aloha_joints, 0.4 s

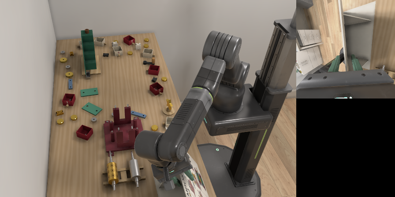R joints -51 53 46 23 100 -39, 409 476 238, -50 0 -87, 87 0 -50, 36. Torso joints 487. Base. Camera 641 1011 1097, -15 -73 -67, -98 18 2
[-0.892, 0.928, 0.805, 0.403, 1.742, -0.677, 0.33, 0.487, 0.000, 0.000, 0.000]

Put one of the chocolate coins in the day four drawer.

[-0.837, 0.847, 0.807, 0.384, 1.783, -0.632, 0.33, 0.488, 0.000, 0.000, 0.000]
